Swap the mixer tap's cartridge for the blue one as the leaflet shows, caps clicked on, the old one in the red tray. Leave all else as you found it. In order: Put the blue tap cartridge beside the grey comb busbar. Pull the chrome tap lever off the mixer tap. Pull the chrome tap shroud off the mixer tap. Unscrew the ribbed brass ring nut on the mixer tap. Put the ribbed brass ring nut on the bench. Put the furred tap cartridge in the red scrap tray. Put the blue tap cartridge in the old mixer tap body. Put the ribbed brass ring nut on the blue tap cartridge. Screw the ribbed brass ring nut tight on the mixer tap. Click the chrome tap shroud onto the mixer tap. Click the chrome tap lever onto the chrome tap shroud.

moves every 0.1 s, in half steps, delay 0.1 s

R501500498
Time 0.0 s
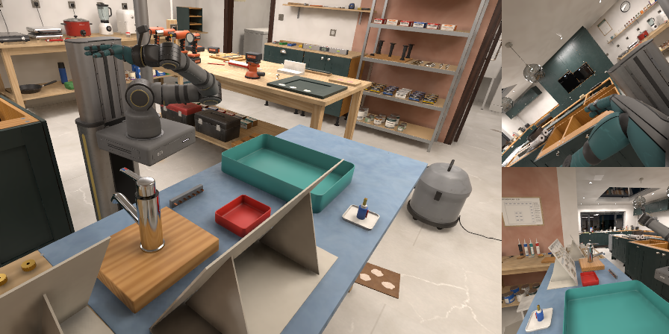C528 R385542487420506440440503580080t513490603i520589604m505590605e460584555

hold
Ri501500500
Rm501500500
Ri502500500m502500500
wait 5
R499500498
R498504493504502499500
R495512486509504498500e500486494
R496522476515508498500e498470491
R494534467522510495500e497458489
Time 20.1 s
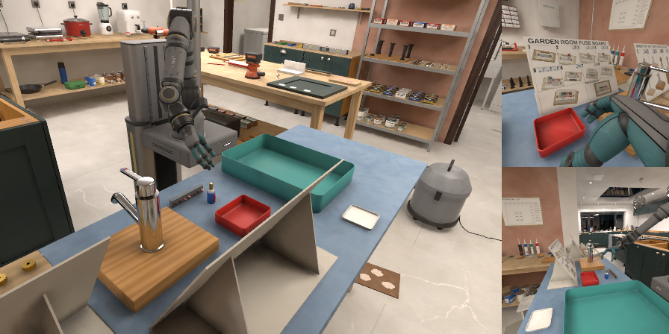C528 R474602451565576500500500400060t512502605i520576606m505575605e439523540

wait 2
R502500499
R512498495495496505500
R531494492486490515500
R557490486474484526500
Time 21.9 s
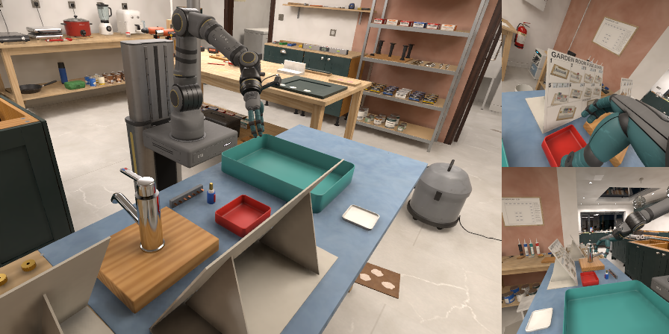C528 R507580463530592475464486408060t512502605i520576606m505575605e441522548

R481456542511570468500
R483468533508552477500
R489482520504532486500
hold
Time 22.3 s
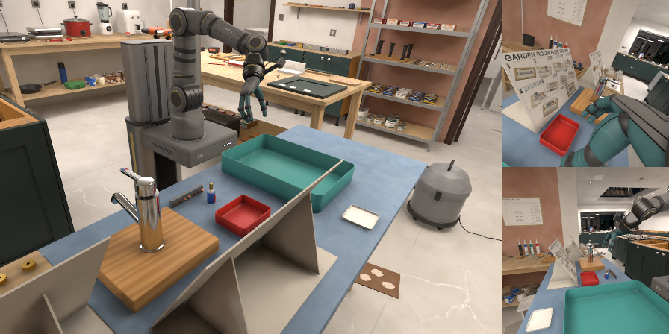C528 R504574469535588469435499424060t512502605i520576606m505575605e440522549

R498496499501506498500
hold
hold
hold
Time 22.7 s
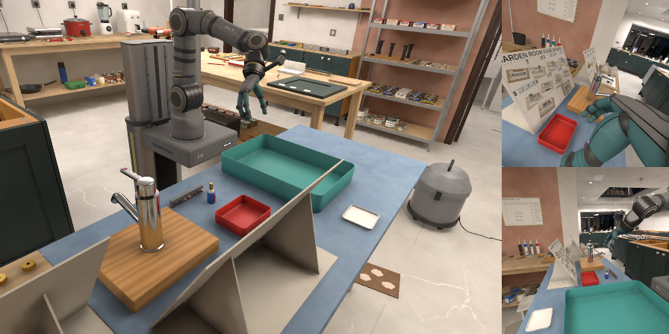C528 R504573469535588468433500426060t512502605i520576606m505575605e440522549

hold
hold
hold
R499502498
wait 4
B500497500
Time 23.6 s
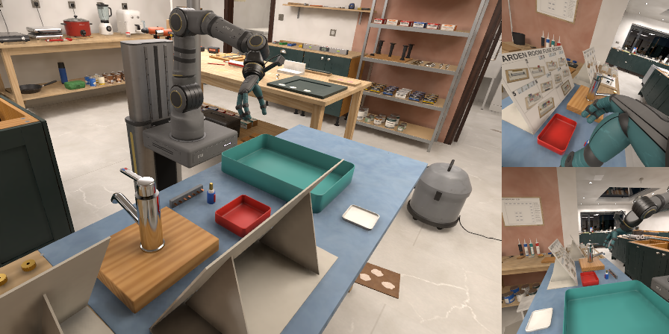C528 R504573469535588468433500426060t512502605i520576606m505575605e440522549

B499489500
B499478500
B498466500
B498457500
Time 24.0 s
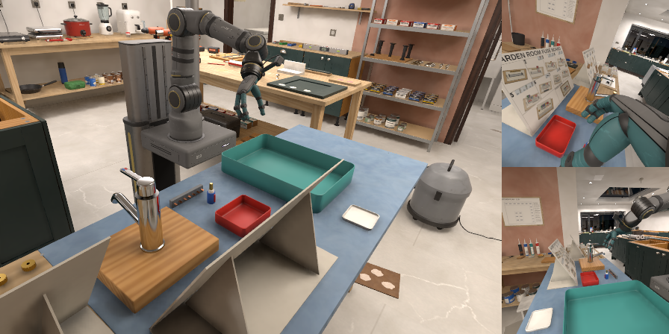C528 R500573465535588468433500426060t512502605i520576606m505575605e435522543

B497448500
B497441500
B496434500
B496430501
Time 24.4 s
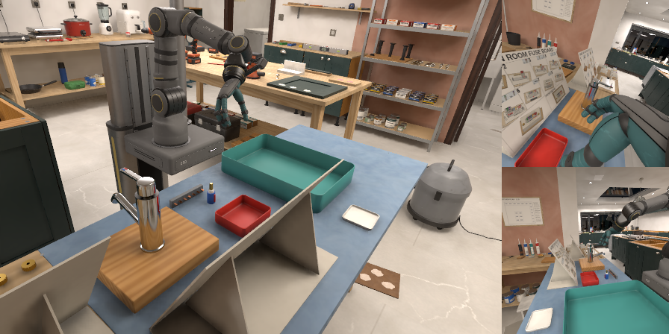C528 R486573448535588468433500426060t512502605i520576606m505575605e419522526

B496428501
B496427500
B496428500
B496430500
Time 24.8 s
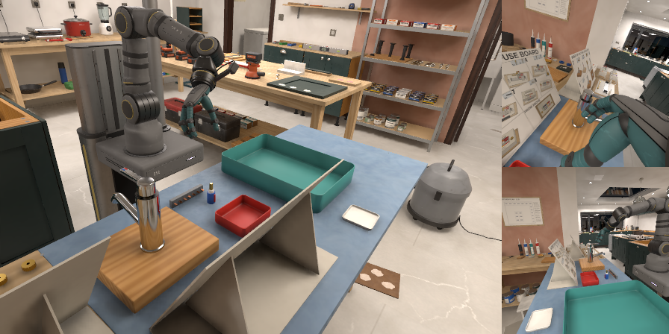C528 R469573429535588468433500426060t512502605i520576606m505575605e405522509

B497435500
B497441500
B497448500
B497456500
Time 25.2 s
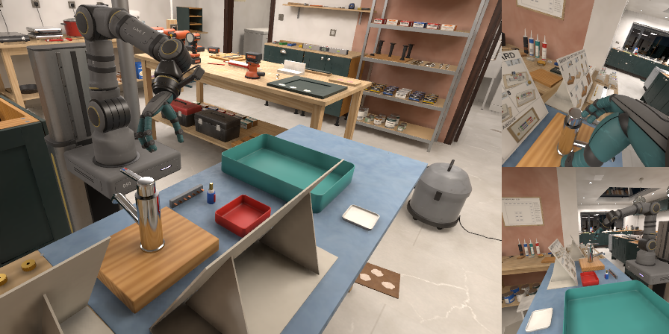C528 R450573406535588468433500426060t512502605i520576606m505575605e385522485

B498466500
B499478500
B500489500
hold
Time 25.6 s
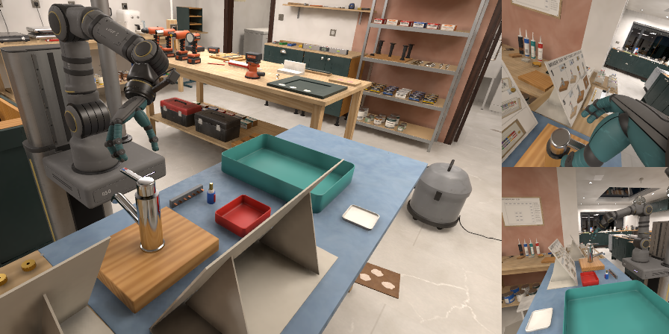C528 R442573397535588468433500426060t512502605i520576606m505575605e378522477

hold
hold
hold
R498514491
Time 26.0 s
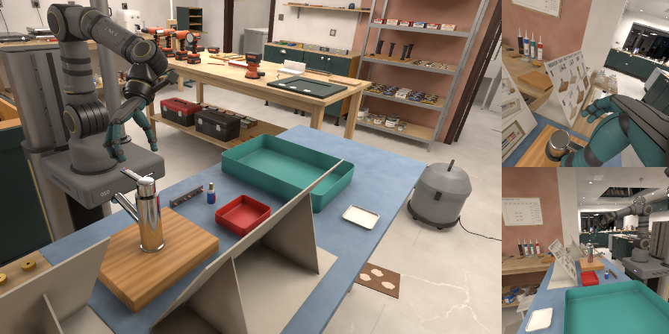C528 R442573397535588468433500426060t512502605i520576606m505575605e378522477

R500528485
R506550477500502500500
R517564474500504500500
R522564473
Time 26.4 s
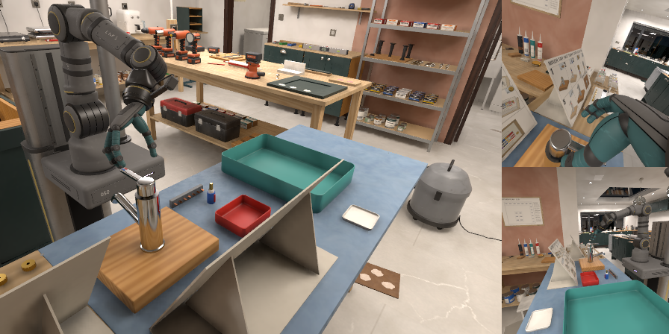C528 R442579395535588468432500426060t512502605i520576606m505575605e381522475

R523558477
R517542484
R511530488
hold
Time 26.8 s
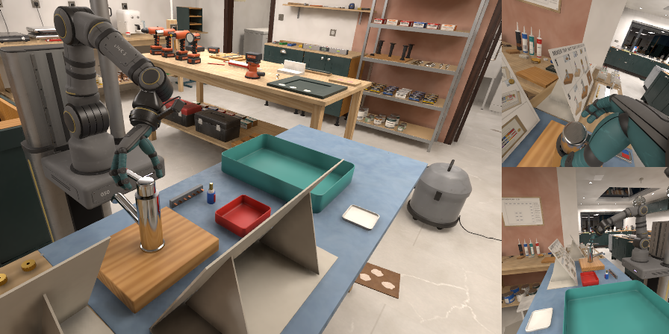C528 R446588391534588467431500427060t512502605i520576606m505575605e386523471

hold
hold
hold
Rt501505500i500496500m500494500
Rt501510500i500490500m500489500
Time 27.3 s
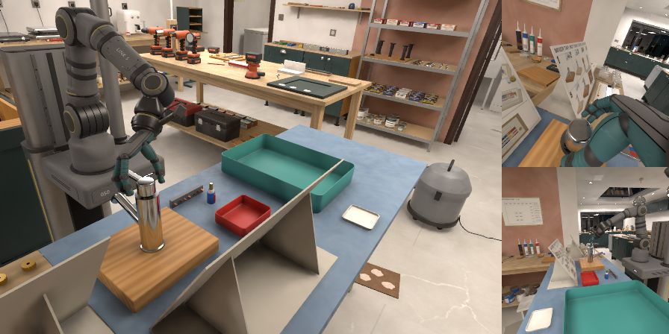C528 R446589391534588467431500427059t512503605i520575606m505575605e387523470

Rt500511500i500489500m500488500
Rt500510500i500489500m500488500
Rt500510500i500488500m500488500
Rt500510500i500488500m500489500
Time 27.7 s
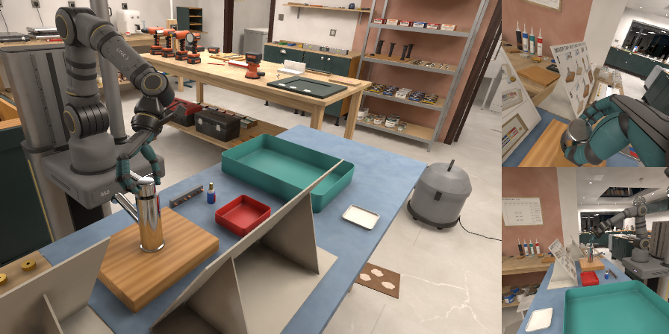C528 R446589391534588467431500427036t513514605i520563606m505562605e387523470

Rt500499500i500498500m500499500
Rt501514497i499493498m500493497
Rt502530490i498487495m500486493
Rt504540484i497480493m499480491
Rt504538484
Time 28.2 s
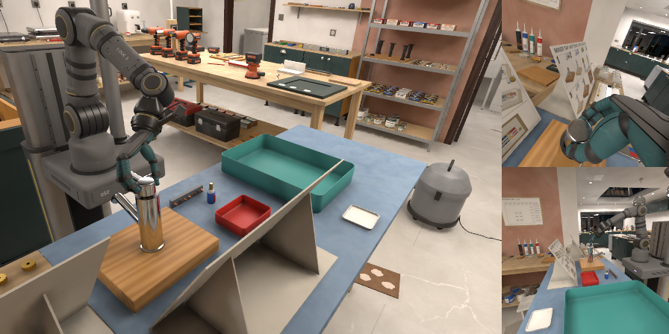C528 R446589391534588467431500427030t513516605i520559606m505559606e387523470

Rt504539483i497478493m499478491
R500496500
R498492499t504538483
R498490499
R498486499
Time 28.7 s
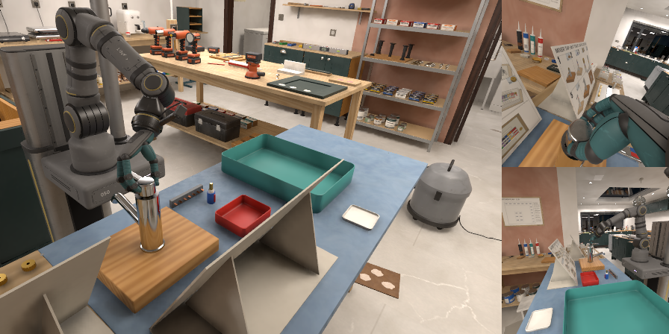C528 R447589391534588467432500427029t512517605i518559606m502559606e387523470

R498484501
R498480501
hold
R501494498502500501500
